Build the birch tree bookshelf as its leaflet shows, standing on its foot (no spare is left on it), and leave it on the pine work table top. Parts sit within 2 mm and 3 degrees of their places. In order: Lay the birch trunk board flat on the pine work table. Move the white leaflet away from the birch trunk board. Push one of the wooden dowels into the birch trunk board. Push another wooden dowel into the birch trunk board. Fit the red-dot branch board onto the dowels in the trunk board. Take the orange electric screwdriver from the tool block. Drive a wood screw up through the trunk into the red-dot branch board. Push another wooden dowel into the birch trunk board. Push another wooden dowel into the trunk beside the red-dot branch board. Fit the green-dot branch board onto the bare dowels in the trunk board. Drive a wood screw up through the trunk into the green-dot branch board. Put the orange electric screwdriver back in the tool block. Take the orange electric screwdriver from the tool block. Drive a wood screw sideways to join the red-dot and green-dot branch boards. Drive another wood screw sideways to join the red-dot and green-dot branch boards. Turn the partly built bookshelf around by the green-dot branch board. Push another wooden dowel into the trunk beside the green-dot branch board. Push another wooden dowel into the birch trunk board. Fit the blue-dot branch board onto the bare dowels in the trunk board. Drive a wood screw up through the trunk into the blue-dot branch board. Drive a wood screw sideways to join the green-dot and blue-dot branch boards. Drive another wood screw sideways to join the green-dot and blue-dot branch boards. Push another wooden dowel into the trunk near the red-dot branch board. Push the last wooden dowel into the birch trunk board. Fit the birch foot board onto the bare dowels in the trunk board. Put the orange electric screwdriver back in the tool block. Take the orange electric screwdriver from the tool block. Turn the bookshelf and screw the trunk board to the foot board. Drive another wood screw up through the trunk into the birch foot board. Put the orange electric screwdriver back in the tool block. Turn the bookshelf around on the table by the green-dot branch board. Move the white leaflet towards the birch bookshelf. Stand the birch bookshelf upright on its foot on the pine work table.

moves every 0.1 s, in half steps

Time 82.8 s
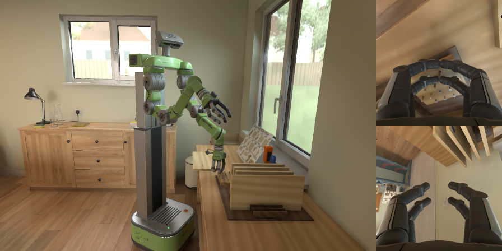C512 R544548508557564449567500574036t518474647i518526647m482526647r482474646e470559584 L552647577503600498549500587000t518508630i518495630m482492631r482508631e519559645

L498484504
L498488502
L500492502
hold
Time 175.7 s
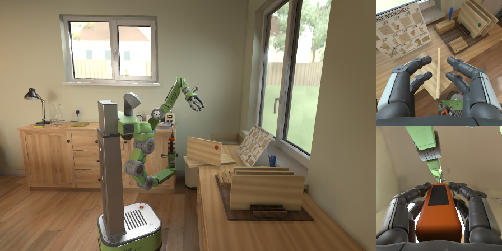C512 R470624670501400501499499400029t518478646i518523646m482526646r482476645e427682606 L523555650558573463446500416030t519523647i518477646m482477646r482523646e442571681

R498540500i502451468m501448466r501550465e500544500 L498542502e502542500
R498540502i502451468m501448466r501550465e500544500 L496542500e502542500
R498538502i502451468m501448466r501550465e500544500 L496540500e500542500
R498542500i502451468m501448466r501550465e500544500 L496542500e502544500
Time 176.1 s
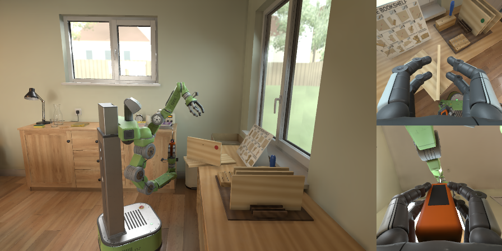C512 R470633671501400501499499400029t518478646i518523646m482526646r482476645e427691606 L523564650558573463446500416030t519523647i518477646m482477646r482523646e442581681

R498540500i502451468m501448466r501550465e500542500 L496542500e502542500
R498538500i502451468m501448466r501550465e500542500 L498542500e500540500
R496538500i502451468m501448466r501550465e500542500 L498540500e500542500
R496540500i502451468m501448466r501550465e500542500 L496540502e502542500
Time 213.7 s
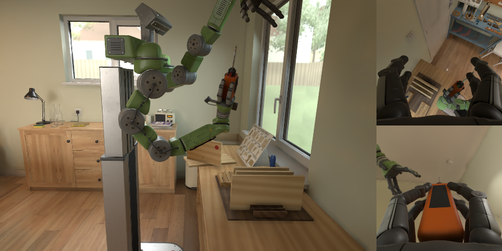C512 R541503462501419441462554425028t518479644i518523645m482527646r482476645e469576477 L569446464532573440412500453125t519571646i518430647m482430647r482569647e513461532

R514510418538494492500i503451467m503448469r503549469
R516518422538494492500i503451467m503448469r503549469
R516526426540494490500i503451467m503448469r503549469
R516534432540496488500i503451467m503448469r503549469
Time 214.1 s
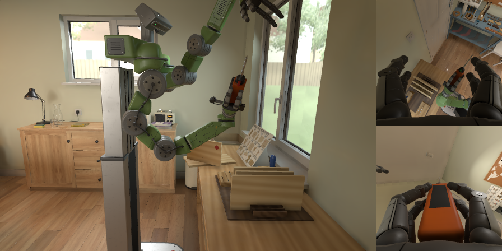C512 R544508444499438422469575441028t518479644i518523645m482527646r482476645e475576477 L569446464532573440412500453125t519571646i518430647m482430647r482570647e513461532

R514540434538496488500i503450467m503448469r503549469
R514544438538496486500i503450467m503448469r503549469
R516546442538496486500i503450467m503448469r503549469
R516550446538496486500i503450467m504448469r503549469
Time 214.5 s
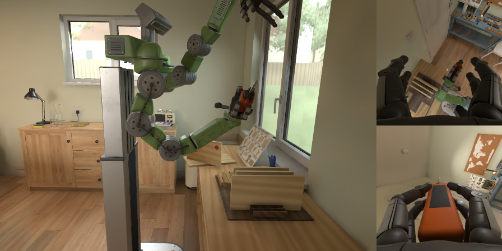C512 R548519431496461408478590462028t518479644i518523645m482527646r482476645e481576478 L569446464532573440412500453125t519571646i518430647m482430647r482570647e513461532

R516554450538496484500i503450467m504448469r503549469 L496500504t500497501i500501500m500502500r500498500
R514554454538496482500i503450467m504448469r503549469 L502520506504502498500t500491501i500507500m500507500r500493500
R514552456536496482500i503450467m504448469r503549469 L510548508508504496500t500487501i500511500m500512500r500488500
R516554460536496484500i503450467m504448469r503549469 L518576510512506494500t500489500i500511500m500511500r500489500
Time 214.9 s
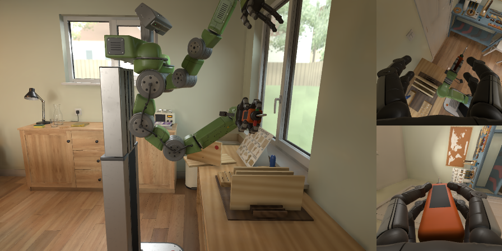C512 R552532420496486401490599487028t518479644i518523645m482527646r482476645e486575477 L571453465532575442411503455106t519560647i518438647m482439647r482561647e514465531

R516554464536498484500i503450467m504448469r503549469 L524594514516508494500i500511500m500511500r500489500
R516550470536498482500i503450467m504448469r503549469e518494496 L526602518518510494500t500496500i500511500m500511500r500488500e524580494
R514546474536498480500i503450467m504448469r503549469 L526604524518510496500t500496500i500511500m500512500r500488500
R514542478536496480500i503450467m504448469r503549469 L522604530518508496500t500494500i500511499m500511498r500489497
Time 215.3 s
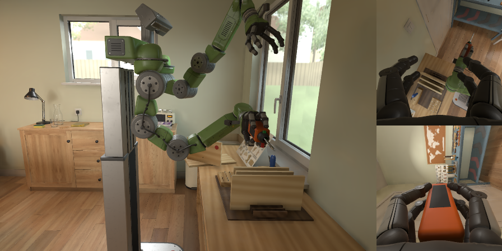C512 R556543414497509400501600509028t518479644i518523645m482527646r482476645e490574475 L576472468532580448409511461090t519555647i518449647m482450647r482549647e518482530

R514538480534496480500i503450467m504448469r503549469 L518602532516508496500t500493500i500511494m500512492r500488491
R514536482534498480500i503450467m504448469r504549469 L516604534516510496500t500492500i500512490m500512487r500488486
R514532486534498480500i503450467m504448469r504549469 L514602538516510498500t500491497i500513485m500512486r500488487
R510520492524498486500i503450467m504448469r504549469 L508568528512506500500t500491494i500511489m500511491r500490492e496534518
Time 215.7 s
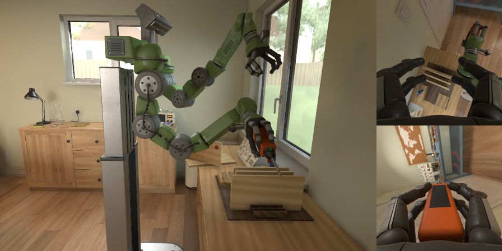C512 R560553409502536407516592535028t518479644i518523645m482527646r482476645e493572473 L581497476531584456406518470061t519544646i518467635m482468633r482532633e519499533

Ri503450467m504448469r504549469 L502528514t500491490i500510493m500510495r500490496
Ri503450467m504448469r504549469 Lt500490488i500509498m500510499r500491499
Ri503450467m504448469r504549469 Lt500489489i500511499m500512499r500488499
Ri503450467m504448469r504549469 Lt500491493i500511500m500505500r500495500
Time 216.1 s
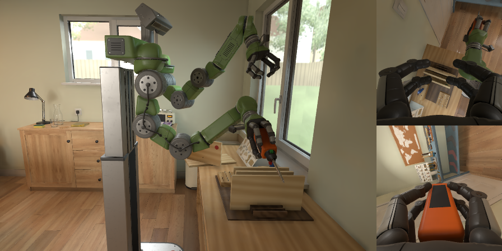C512 R560553409503537407517591537028t518479644i518523645m482527646r482476645e494572472 L581498476530585457406518470036t519530632i518478631m482480631r482520631e518500534

Ri503450467m504448469r504549469 Lt500493497i500505500m500505500r500495500
Ri503450467m504448469r504549469 Lt500493499i500504500m500503500r500497500
R496496504i503450467m504448469r504549469 Lt500490500
Ri503450467m504448469r504549469 Lt500498500i500504499m500503499r500497499
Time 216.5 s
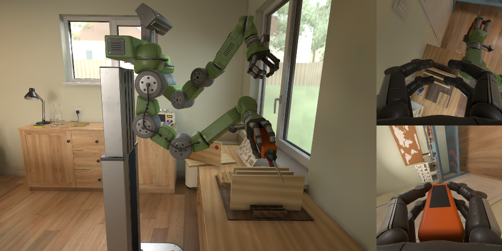C512 R560553409503537407517591537028t518479644i518523645m482527646r482476645e493572472 L581498476530585457406518470021t519521631i518484631m482484631r482516631e518500534

Ri503450467m504448469r504549469 Lt500493496i500514493m500513493r500487493
Ri503450467m504448469r504549469 Lt500498500i500501500m500501500r500499500
Ri504450467m504448469r504549469 Lt500496499i500504499m500504499r500496499
R500502500506500496500i504450467m504448469r504549469 L498514508502502500500t500498502i500493503m500494503r500506503
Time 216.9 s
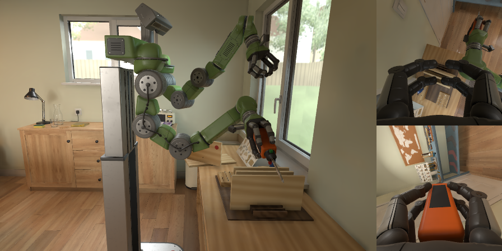C512 R560553409503538407517591538028t518479644i518523645m482527646r482476645e493572472 L581498476530585457406518470012t519517629i518489629m482489629r482511629e518500534

R508512496518498490500i504450467m504448469r504549469 L504554524506506498500m500496502r500504502
R516520496528498484500i504450467m504448469r504549469e510492492 L508588540510510498500e496562522
R518520496532498480500i504450466m504448469r504549469 L508602548514510498500i500498501
R520518500534498478500i504450466m504448469r504549469 L506600550514510498500
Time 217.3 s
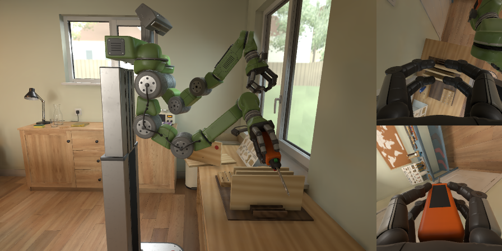C512 R564558408510554417526579555028t518479644i518523645m482527646r482476645e495570470 L583516484529588462405522478015t519516630i518485630m482485630r482515630e517511538

R520514502534496478500i504450467m504448469r504549469 L502600550514510500500
R522514504534496478500i504450467m504448469r504549469 L500600550514510500500
R524510506534496478500i504450467m504448469r504549469 L498600550514512500500
R526510508534496480500i504450466m504448469r504549469 L496598552514512500500
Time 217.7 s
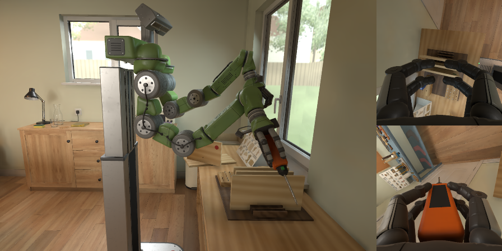C512 R570562409521571433535559573028t518479644i518523645m482527646r482476645e497567466 L583538494527591468404524488015t519516630i518485631m482485630r482515630e514527544

R528508512532494480500i504450466m504448469r504549469 L494600552514512502500
R530508514532494478500i504450467m504448469r504549469 L492598552514512502500
R532506516532494478500i504450467m504448469r504549469 L490598552514512502500
R532506518532494478500i504450467m504448469r504549469 L488598552514512502500
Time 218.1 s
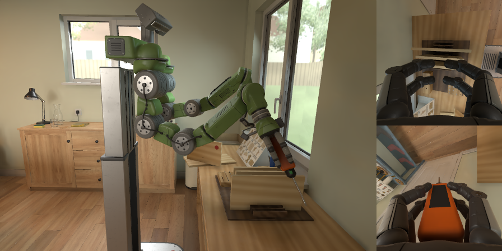C512 R577565412535580452539534585028t518479644i518523645m482527646r482476645e498564462 L582559505523594475403524499015t519516630i518485631m482485630r482515630e510540549

R534506520532492478500i504450467m504448469r504549469 L484598552514512502500
R532504520532492478500i504450467m504448469r504549469 L482598552514514502500
R530502520530490480500i504450467m504448469r504549469 L480598552514514504500
R526500520524492482500t499535481i504450467m504448469r504549469 L478598552514514504500
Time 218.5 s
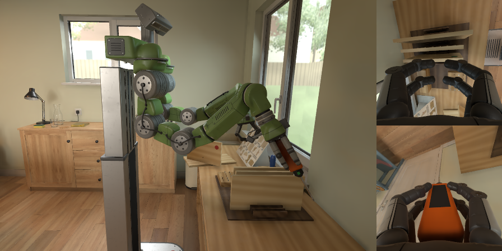C512 R584567416548583471537511592028t518479644i518523645m482527646r482476645e498562459 L579578514520596481403522510015t519516630i518485631m482485630r482515630e504553555

R518500516518494486500i504450467m504448469r504549469 L476596552512514504500
R510498510512496492500i504451467m504448469r504549469 L474596552512514504500
Ri504451467m504448469r504549469 L470596550512514504500
Ri504451467m504448469r504549469 L468596550512514504500
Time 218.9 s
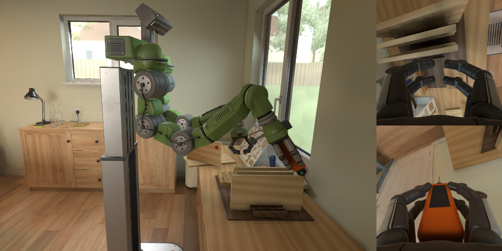C512 R588567418554582480535500594028t518479644i518523645m482527646r482476645e498562457 L573601526515598489404517523015t519516630i518485631m482485630r482515630e497564560

Ri504451467m504448469r504549469 L468596550510516506500
Ri504451467m504448469r504549469 L466594550510516506500
R498496504i504451467m504448469r504549469 L462592550510516506500
Ri504451467m504448469r504549469 L460592550512516506500
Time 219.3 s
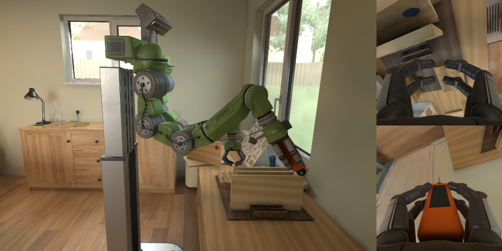C512 R588567418554582480535500594028t518479644i518523645m482527646r482476645e498562457 L565621536509599495407510535015t519516630i518485631m482485630r482515630e489572564

Ri504451467m504448469r504549469 L458592550510516506500
Ri504451467m504448469r504549469 L458588548510516506500
Ri504451467m504448469r504549469 L456582546508516508500
Ri504451467m504448469r504549470 L460570540508514506500
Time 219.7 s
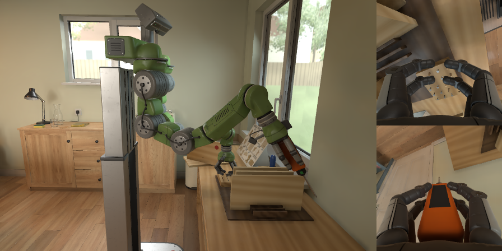C512 R588567418554582480535500594028t518479644i518523645m482527646r482476645e498562457 L557640546503600501412502547015t519516630i518485631m482485630r482515630e481579568

Ri504451467m504448469r504549470 L470552530506510504500
Ri504451467m504448469r504549469 L482530518
Ri504451467m504448469r504549469 L490512508
Ri504451467m504448469r504549469 L496502504500500500500
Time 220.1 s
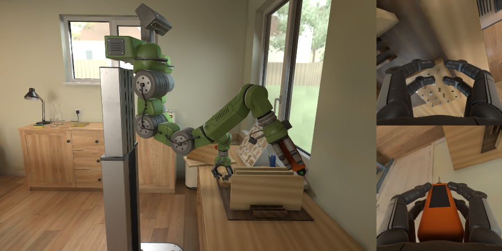C512 R588567418554582480535500594028t518479644i518523645m482527646r482476645e498562457 L553646549502600503413501549015t519516630i518485631m482485630r482515630e478581569

Ri504451467m504448469r504549469
Ri504451467m504448469r504549470
Ri504451467m504448469r504549470 L498500500
Ri504451467m504448469r504549469 L496504500
Ri504451467m504448469r504549469 L494510500
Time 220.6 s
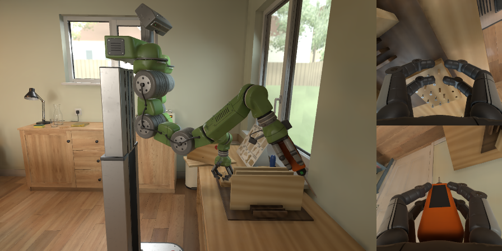C512 R588567418554582480535500594028t518479644i518523645m482527646r482476645e498562457 L553646549502600503413500549015t519516630i518485631m482485630r482515630e478581569

Ri504451467m504448469r504549469 L494514498502502500500
Ri504451467m504448469r504549470 L496514498
Ri504451467m504448469r504549470 L498512500500500500500
Ri504451467m504448469r504549469 L498510502
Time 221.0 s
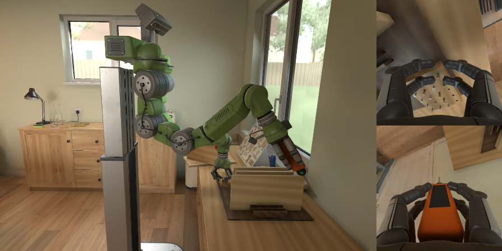C512 R588567418554582480535500594028t518479644i518523645m482527646r482476645e498562457 L553649549502600504413500550015t519516630i518485631m482485630r482515630e478581569

Ri504451467m504448469r504549469 L498506502
Ri504451467m504448469r504549469 L498502502
Ri504451467m504448469r504549470 L498500502
Ri504451467m504448469r504549470 Lt500498500i500502500m500501500r500499500
Ri504451467m504448469r504549470 Lt500494500i500505500m500505500r500495500
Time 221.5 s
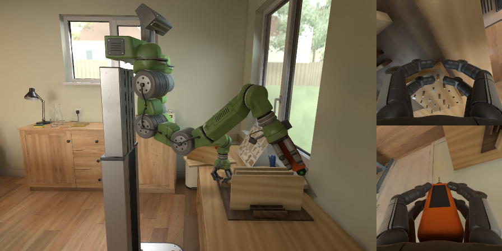C512 R588567418554582480535500594028t518479644i518523645m482527646r482476645e498562457 L553650549502600503413500550015t519515630i518485631m482485630r482515630e478582569

Ri504451467m504448469r504549469
Ri504451467m504448469r504549469 Li500505500m500505500r500495500
Ri504451467m504448469r504549470 Lt500497500i500505500m500505500r500495500
Ri504451467m504448469r504549470 Lt500497500i500505500m500505500r500495500
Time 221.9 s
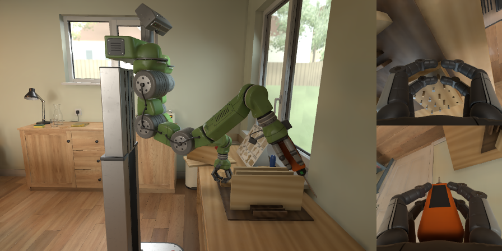C512 R588567418554582480535500594028t518479644i518523645m482527646r482476645e498562457 L553650549502600503413500550004t519510631i518490631m482490631r482510631e478582569

Ri504451467m504448469r504549470 Lt500497500i500505500m500505500r500495500
Ri504451467m504448470r504549470 Lt500496500i500504500m500501500r500500499
Ri504451467m504448470r504549470 Lt500500499i500501499m500502498r500498498
Ri504451467m504448469r504549470 L498496502t500499498i500503497m500504497r500496497
